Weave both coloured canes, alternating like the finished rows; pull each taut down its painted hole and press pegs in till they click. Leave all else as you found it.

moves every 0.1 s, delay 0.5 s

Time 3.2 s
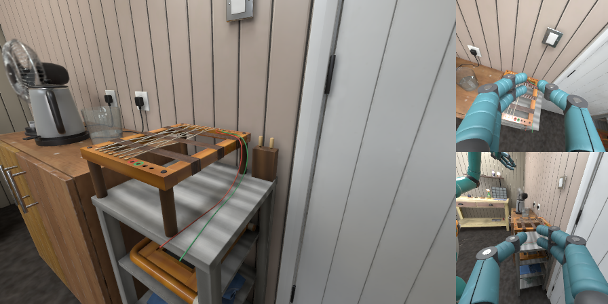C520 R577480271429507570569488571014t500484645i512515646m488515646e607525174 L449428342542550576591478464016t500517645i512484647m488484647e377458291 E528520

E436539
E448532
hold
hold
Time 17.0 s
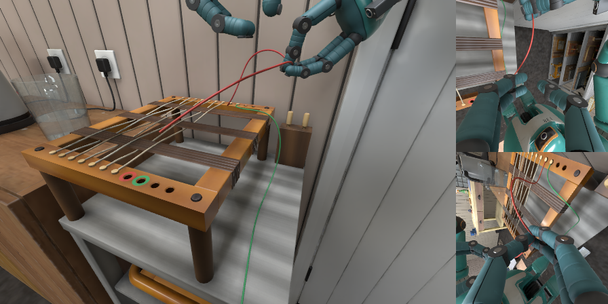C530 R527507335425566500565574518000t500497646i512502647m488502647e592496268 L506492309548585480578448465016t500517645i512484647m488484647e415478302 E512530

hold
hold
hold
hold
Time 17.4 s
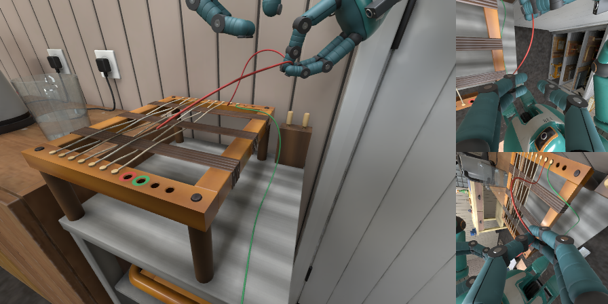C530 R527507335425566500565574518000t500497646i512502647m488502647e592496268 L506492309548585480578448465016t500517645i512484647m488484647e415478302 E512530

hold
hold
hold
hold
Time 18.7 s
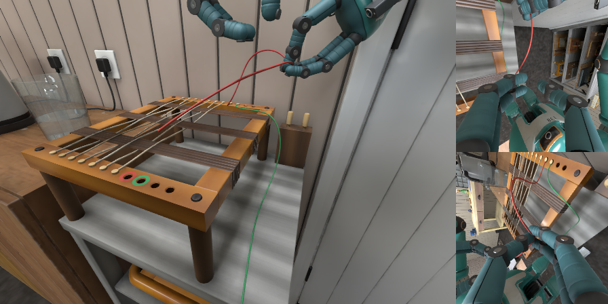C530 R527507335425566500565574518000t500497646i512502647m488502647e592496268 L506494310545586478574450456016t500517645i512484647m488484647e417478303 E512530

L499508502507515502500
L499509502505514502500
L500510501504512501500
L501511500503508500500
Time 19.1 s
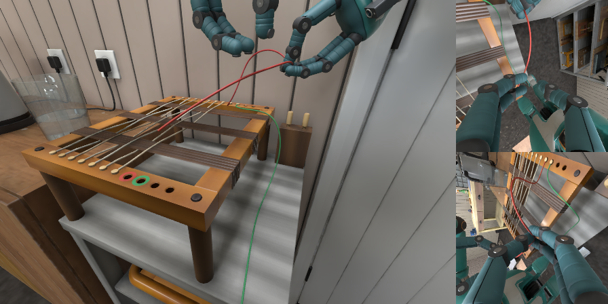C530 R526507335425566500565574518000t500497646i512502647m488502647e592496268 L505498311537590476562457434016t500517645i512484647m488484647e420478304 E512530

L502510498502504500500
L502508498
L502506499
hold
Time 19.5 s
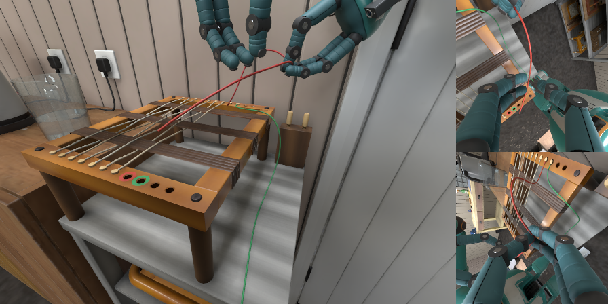C530 R527507335425566500565574518000t500497646i512502647m488502647e592496268 L505502312530593476547464419016t500517645i512484647m488484647e423478305 E512530

hold
hold
Lt500495500i500506500m500506500
hold
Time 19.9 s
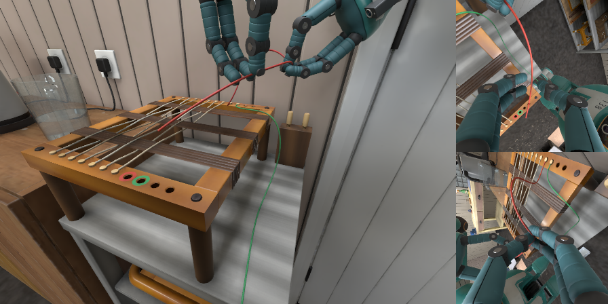C530 R527507335425566500565574518000t500497646i512502647m488502647e592496268 L506506312529593477544466417016t500517645i512484647m488484647e423480304 E512530

Lt500495500i500506500m500506500
Lt500495500i500506500m500506500
Lt500495500i500506500m500506500
Lt500495500i500506499m500506499
Lt500495500i500507499m500507499
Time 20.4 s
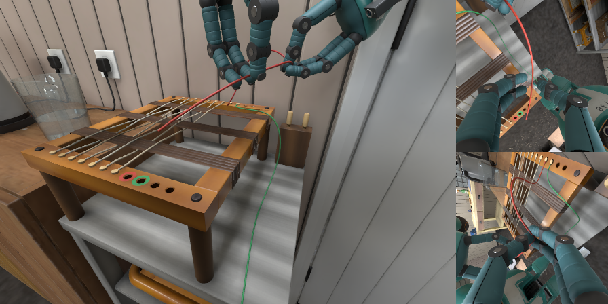C530 R527507335425566500565574518000t500497646i512502647m488502647e592496268 L506506312529593477544466417009t500514646i512488647m488488647e423480304 E512530

Lt500494499
Lt500493499
Lt500494498i500505498m500504498
Lt500493497i500506497m500505498
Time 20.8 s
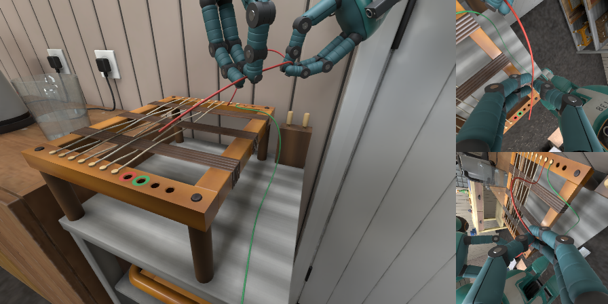C530 R527507335425566500565574518000t500497646i512502647m488502647e592496268 L506506312529593477544466417000t500509646i512493647m488493647e423480304 E512530

Li500507497
hold
hold
hold
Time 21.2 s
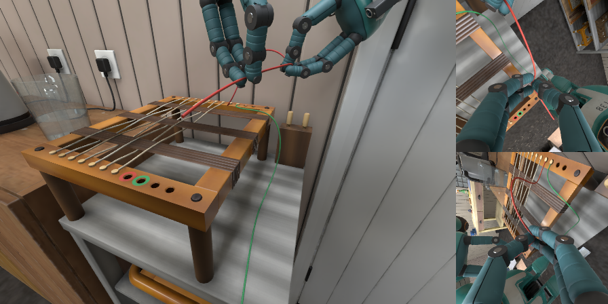C530 R527507335425566500565574518000t500497646i512502647m488502647e592496268 L506506312529593477544466417000t500507647i512495648m488496648e423480304 E512530

hold
hold
hold
Rt500503499i500498499m500497499
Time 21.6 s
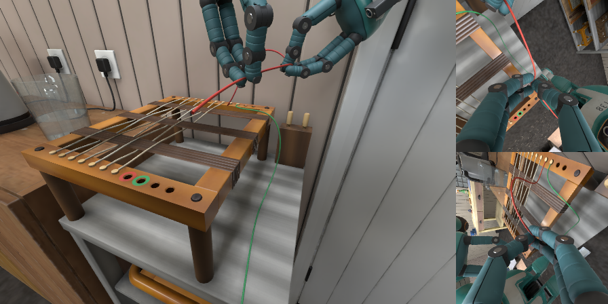C530 R526507335425566500565574518000t500497646i512502647m488502647e592496268 L506506312529593477544466417000t500507647i512495648m488496647e423480304 E512530

Rt500497499i500504499m500504499
Rt500488500i500512500m500512500
Rt500486499i500511499m500512499
Rt500487500i500513500m500513500
Ri500508500m500508500
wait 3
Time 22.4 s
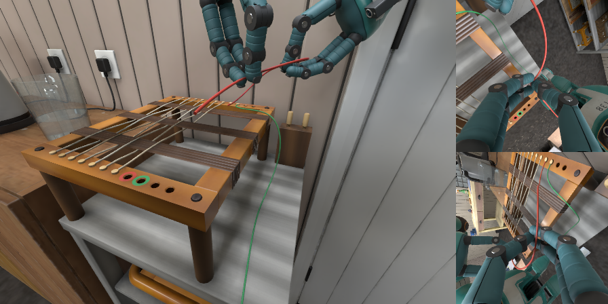C530 R527507335425566500565574518001t500490645i512508647m488509647e592496268 L506506312529593477544466417000t500507647i512496648m488496647e423480304 E512530

hold
R502499500
R506495500
R512489500
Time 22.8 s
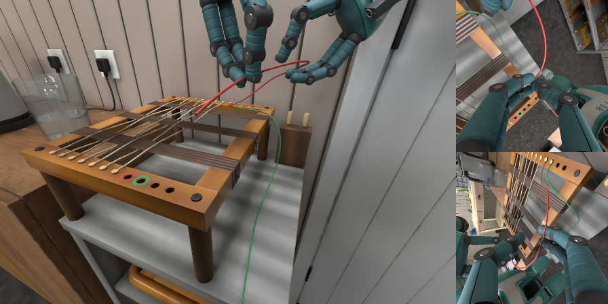C530 R527507335425566500565574518021t500480645i512518646m488518647e592496268 L506506312529593477544466417000t500507647i512496648m488496647e423480304 E512530

R519483500
R523479498502499499500 L500499502501501499500
R523479493506496498500 L499497507504501497500
R515483485512490496500 L498495515507501494500
R503491475521483492500 L497492524511502490500
R492498468528477489500 L497490530515502487500
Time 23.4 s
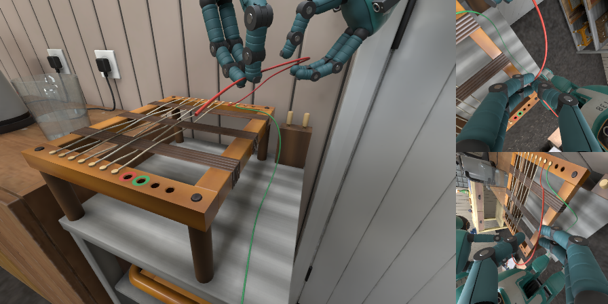C530 R530504335425566500565574518021t500480645i512518646m488518647e594494268 L506506312529593477544466417000t500507647i512496648m488496647e423480304 E512530

R484505465531473488500 L497488534517502486500
R479511468532470487500 L497488536518502486500
R477516475531468485500 L497488537519502487500
R477519487529467484500 L497489536520502487500
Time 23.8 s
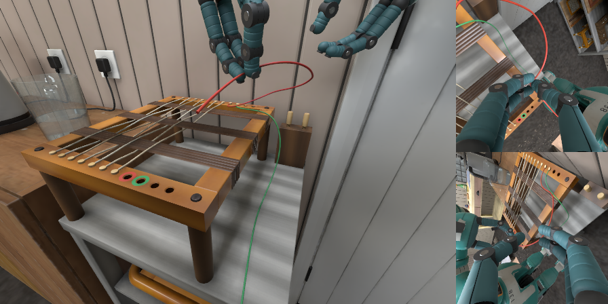C530 R538496330428570502566567534021t500480645i512518646m488518647e600491265 L506504316534592483540470414000t500507647i512496648m488496647e420480303 E512530

R479523503528466483500 L497490536520501487500
R482526517526466482500 L497493536520500488500
R484527525524465481500 L497497537520500489500
R484526527522464480500 L497502538521500490500
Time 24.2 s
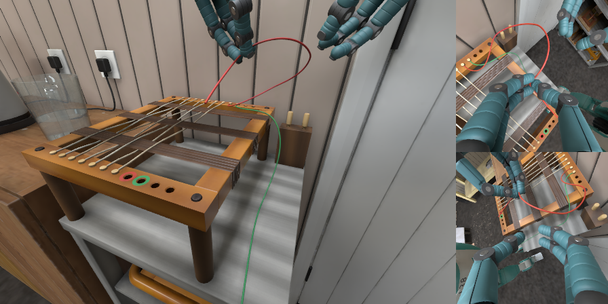C530 R531499317441580510551527582021t500480645i512518646m488519647e603495262 L505499332552585504532485407000t500507647i512496648m488496647e412482301 E512530

R481525528521463479500 L497506538521499490500
R476522526519463478500 L498507536520499491500
R470519524518462477500 L498508532519498492500e502524491
R468515522515462477500 L498507525515498494500
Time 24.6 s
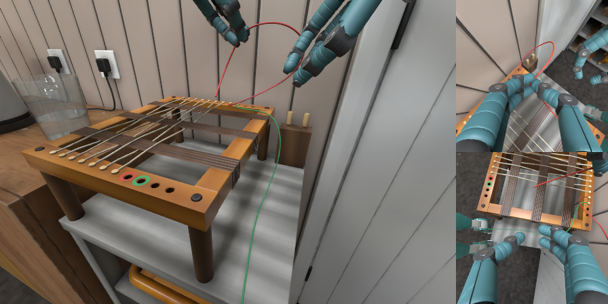C530 R523510319456588518505482598021t500480645i512518646m488519647e597494266 L504494348566570526530508405000t500507646i512496647m488496647e407487297 E512530

R467513521513464478500 L499505515509499496500
R471511518510469480500 L499502507505499498500
R479508512507478485500 L500502503
R489504507504487491500
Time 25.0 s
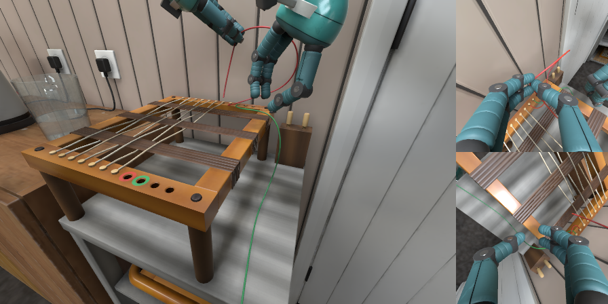C530 R513521332476593527438464570021t500480645i512518646m488519647e585488275 L503496366575547547533534412000t500507646i512496647m488496647e406496293 E512530

R495502503502493496500
R497501501501497499500
hold
R500500500500500500500
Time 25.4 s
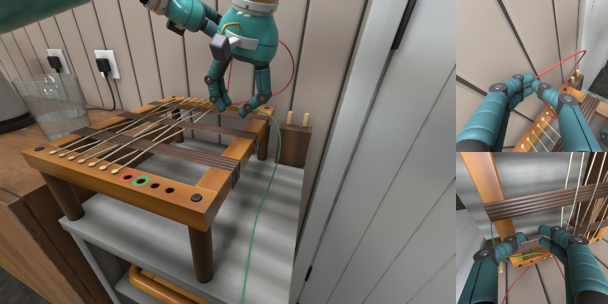C530 R502526340489594532408478533021t500480645i512518646m488519647e569482281 L502498370576540552536541416000t500507646i512496647m488496647e406499292 E512530

hold
hold
Rt500502500i500499500m500499500 L500503499
Rt500503499i500498499m500497499 L499507499499500499500
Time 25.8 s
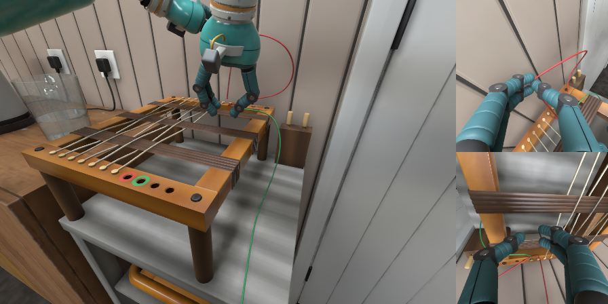C530 R499526341492594534404483524021t500480645i512518646m488519647e567481281 L503498370576540552536541416000t500507646i512496647m488496647e406499292 E512530

Rt500502500i500497500m500497500 L499513499496499500500
Ri500499500m500499500 L500517499494498501500
Rt500502500i500498500m500499500 L500520498492498501500
Rt500499500i500500501 L500522499490497502500
Rt500502499i500498499m500498499 L500522499489497504500
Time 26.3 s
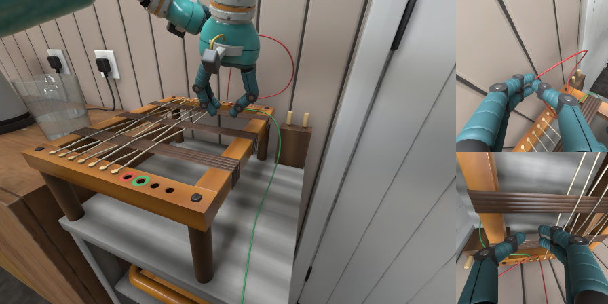C530 R499526341492594534404483524019t500482645i512518646m488518646e567481281 L503499370576540551536540416000t500507646i512496647m488496647e406500291 E512530

Rt500501500i500499500m500498500 L501522498489496505500
Rt500502500i500498500 L502521497489496505500
Ri500499500m500499500 L503521497489497506500
R500501500499500498500t500500501 L504520495487498507500
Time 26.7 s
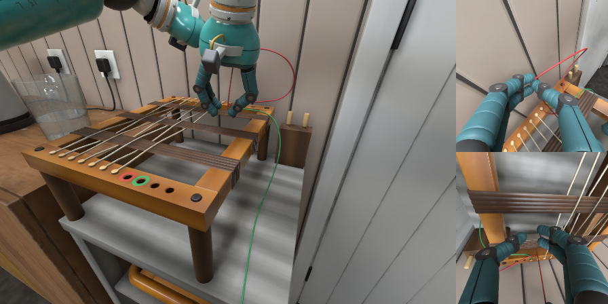C530 R500526341492594534404483524016t500483645i512516646m488516646e567481281 L503507369574547549538531413000t500507646i512496647m488496647e407501291 E512530

R500502501498500495500t500501500i500498500m500498500 L505519493486498507500
R499504502497500492500t500499500i500501500m500501500 L505518492485500507500
R498506502496500489500t500500501i500501500 L504516491483503506500
R499507501496500489500m500501500 L502513491482504504500
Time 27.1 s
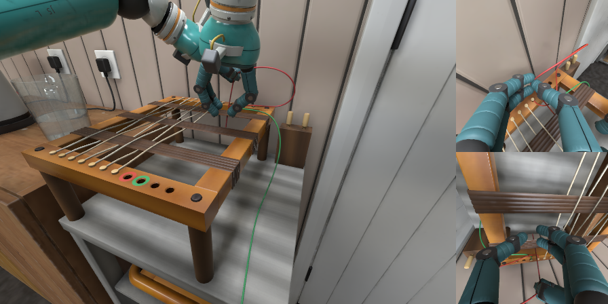C530 R500526341492594534404483524013t500485645i512514646m488514646e567481281 L503517368567560544541519411000t500507646i512496647m488496647e411501293 E512530

R499507501497500491500 L502511491482505502500
R500505500 L501509492483506501500
R500502500499500498500t500500499 L502507493484506500500
L501505495488504500500
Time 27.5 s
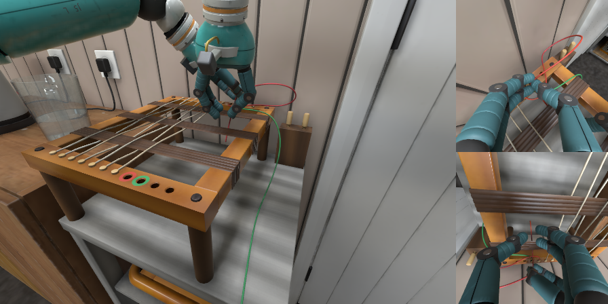C530 R499529342505596529403497525013t500484646i512514646m488515646e560478283 L505526364560576525539500408000t500507646i512496647m488496647e417498297 E512530

R500500500500500500500 L501502497493502499500
L500501498497501500500
L500501499498501500500
hold
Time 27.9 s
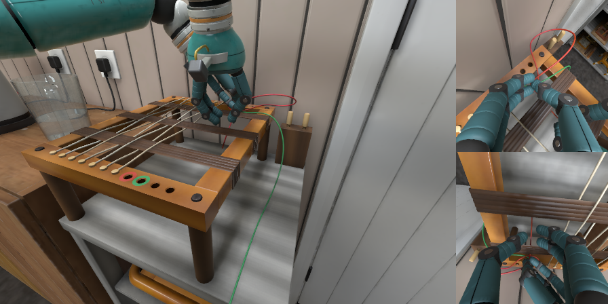C530 R500530342511596527403504525013t500485646i512515646m488515646e554477283 L506530361561579502532477408000t500507646i512496647m488496647e425495300 E512530

L500500500500500500500
hold
hold
hold
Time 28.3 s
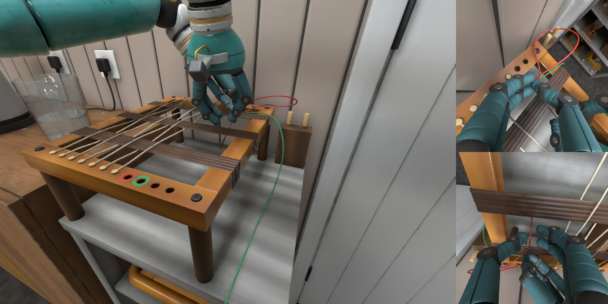C530 R500530342511596527403504525013t500484645i512515646m488515646e554477283 L505530360561579496530472409000t500507646i512496647m488496647e427494301 E512530

hold
hold
R500503501500500499500
R501506502501500499500
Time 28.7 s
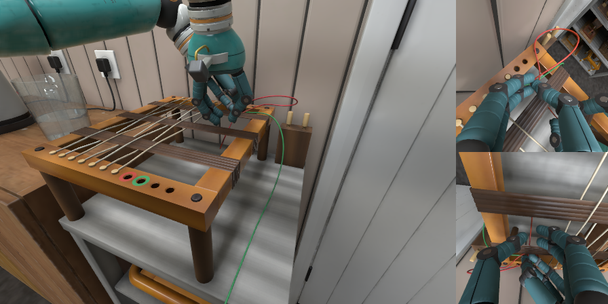C530 R500530342511596527403504525013t500484645i512515646m488515646e554477283 L505530360561579497530473409000t500507646i512496647m488496647e427494301 E512530

R501509502501500498500
R502512503501500498500
R501513504501499498500
R502512504
R502509502
R501506502
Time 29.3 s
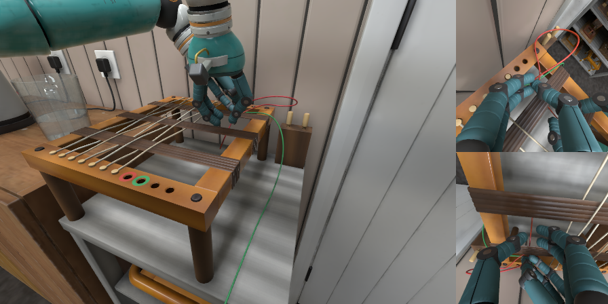C530 R500532342512595527403505525013t500484645i512515646m488515646e554478283 L505530360561579497530473409000t500507646i512496647m488496647e427494301 E512530

hold
hold
hold
Rt500504500i500496500m500496500
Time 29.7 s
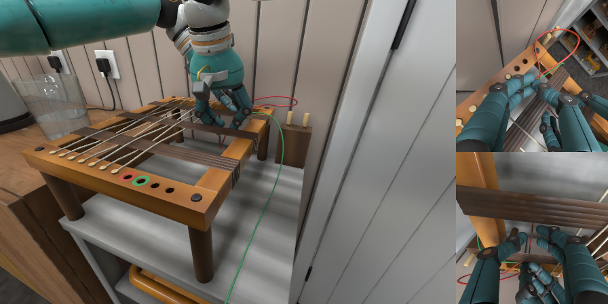C530 R501537344514595528403507524013t500484645i512515646m488515646e552481282 L505530360561579497530473409000t500507646i512496647m488496647e427494301 E512530

hold
Rt500504500i500496500m500496500
Rt500504500i500496500m500496500
Rt500504500i500496500m500496500
Rt500504500i500496500m500496500
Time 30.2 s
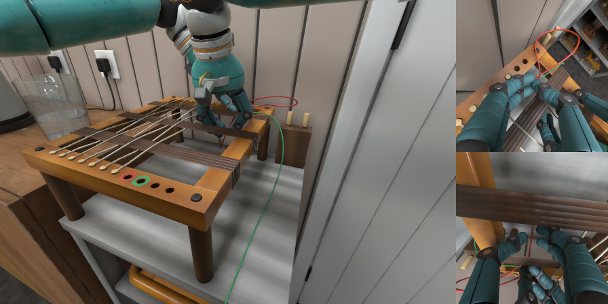C530 R501538344514595528403507524010t500486645i512513646m488513646e552481282 L505530360561579497530473409000t500507646i512496647m488496647e427494301 E512530

Rt500504500i500495500m500496500
Rt500504500i500495500m500496500
Rt500505500i500495500m500495500
Rt500506500i500494500m500494500
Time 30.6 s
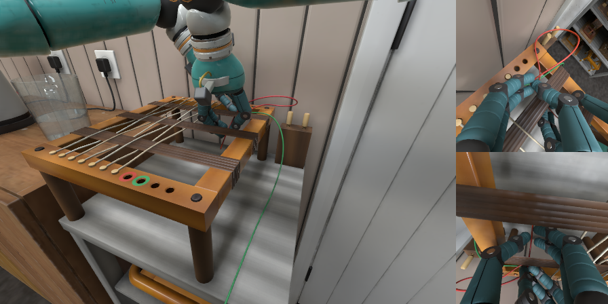C530 R501538344514595528403507524002t500490645i512509646m488509646e552481282 L505530360561579497530473409000t500507646i512496647m488496647e427494301 E512530

Rt500502499m500493499
Rt500507497i500494498m500494498
Rt500508496i500494497m500494497
hold
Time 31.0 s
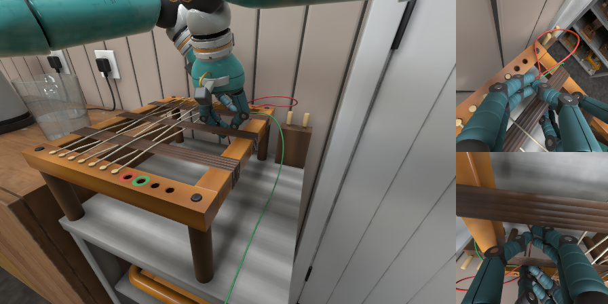C530 R501538344514595528403507524000t500493647i512506648m488506648e552481282 L505530360561579497530473409000t500507646i512496647m488496647e427494301 E512530

Rt500508497
hold
hold
Lt500495498i500504498m500503498
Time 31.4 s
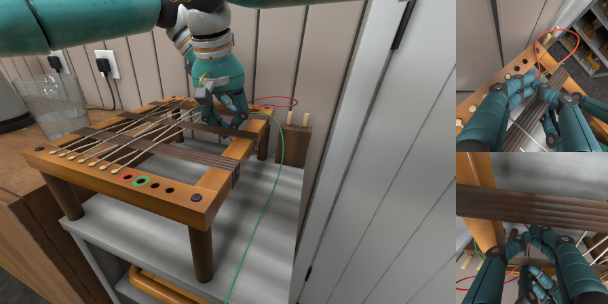C530 R501538344514595528403507524000t500493647i512503648m488505648e552481282 L505530360561579497530473409000t500507646i512496647m488497647e427494301 E512530

Lt500501499i500498499m500498499
Lt500507499i500492499m500491499
Lt500509499i500490499m500490499
Lt500508499i500490500m500490500
Lt500504500i500494500m500493500
Lt500501500i500498500m500494500
Lm500496500
L500499501m500497501
